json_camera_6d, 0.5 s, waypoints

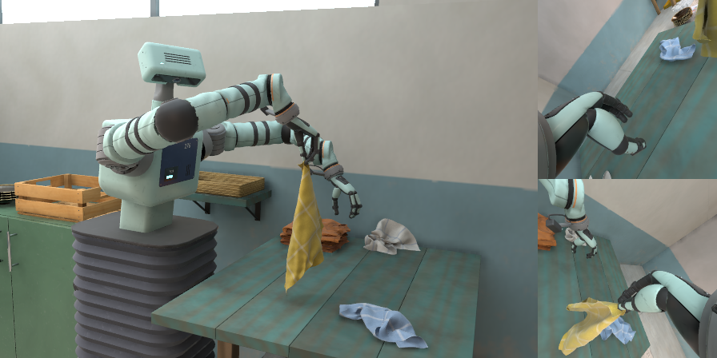R 94 -50 1296, -2 99 16, 98 0 18, 0, tips 14 41 104, 18 47 105, 3 42 105. L 231 104 1531, -2 99 15, -77 -12 63, 40, tips 13 -13 104, 18 -65 105, 3 -65 105. Base. Camera 1324, 3 -99 -16
{"right": {"position": [0.094, -0.050, 1.296], "rotation": [-0.177, -0.165, 0.970, 0.984, -0.005, 0.178], "gripper": 0.000, "thumb": [0.014, 0.041, 0.104], "index": [0.018, 0.047, 0.105], "middle": [0.003, 0.042, 0.105]}, "left": {"position": [0.231, 0.104, 1.531], "rotation": [-0.640, 0.103, -0.762, -0.768, -0.118, 0.629], "gripper": 0.040, "thumb": [0.013, -0.013, 0.104], "index": [0.018, -0.065, 0.105], "middle": [0.003, -0.065, 0.105]}, "base": [0.000, 0.000, 0.000]}

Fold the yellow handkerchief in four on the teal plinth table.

{"right": {"position": [0.094, -0.051, 1.296], "rotation": [-0.180, -0.165, 0.970, 0.983, -0.004, 0.182], "gripper": 0.000, "thumb": [0.014, 0.049, 0.101], "index": [0.018, 0.043, 0.103], "middle": [0.004, 0.039, 0.103]}, "left": {"position": [0.232, 0.104, 1.532], "rotation": [-0.639, 0.103, -0.762, -0.768, -0.118, 0.629], "gripper": 0.040, "thumb": [0.013, -0.012, 0.104], "index": [0.018, -0.066, 0.105], "middle": [0.003, -0.065, 0.105]}, "base": [0.000, 0.000, 0.000]}
